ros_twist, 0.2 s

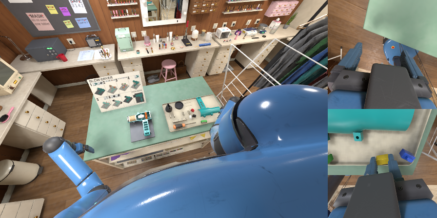R 310 -675 32, 0 0 -100, 0 -100 0, 29. L 441 371 121, 1 0 -100, 1 -100 0, 94. Base. Camera 95 -30 860, 50 -23 -83, -42 -91 0

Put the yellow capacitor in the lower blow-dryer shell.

right_twist: {linear: {x: 0.007, y: 0.036, z: 0.124}, angular: {x: 0.00, y: 0.00, z: 0.00}}
right_gripper: {position: 0.000}
left_twist: {linear: {x: 0.000, y: 0.000, z: 0.000}, angular: {x: 0.00, y: 0.00, z: 0.00}}
left_gripper: {position: 0.094}
cmd_vel: {linear: {x: 0.000, y: 0.000}, angular: {z: 0.00}}
